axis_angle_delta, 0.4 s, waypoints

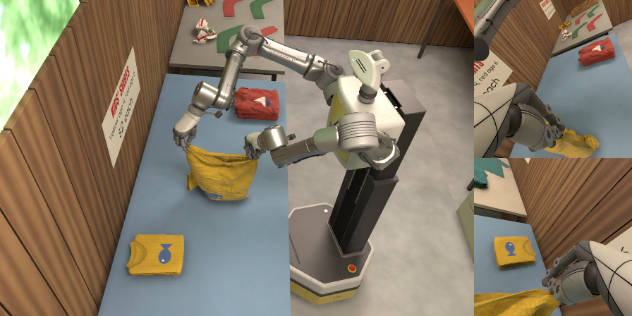R 746 -59 353, 0 0 -100, 88 47 0, 0, tips 21 62 128, 29 62 137, 5 46 130, -11 52 132. L 489 40 353, 0 0 -100, -31 95 0, 0, tips 19 -50 133, 28 -56 136, 5 -40 129, -11 -51 131. Base. Camera 877 1109 1590, -19 -64 -74, -97 23 4

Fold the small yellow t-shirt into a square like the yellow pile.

right position: 0.0 -0.1 0.2; rotation: 0.32 0.11 -0.94 0.5; thumb: 0.2 2.5 -1.8; index: -0.9 -2.9 -1.4; middle: 0.0 -0.2 -0.1; ring: 0.0 0.1 0.0
left position: 0.0 -0.1 0.2; rotation: -0.14 -0.95 0.26 0.2; thumb: 0.6 -3.9 -2.5; index: -1.1 3.0 -1.6; middle: 0.0 0.3 -0.2; ring: 0.0 0.0 0.0
base: 0.0 0.0 0.0
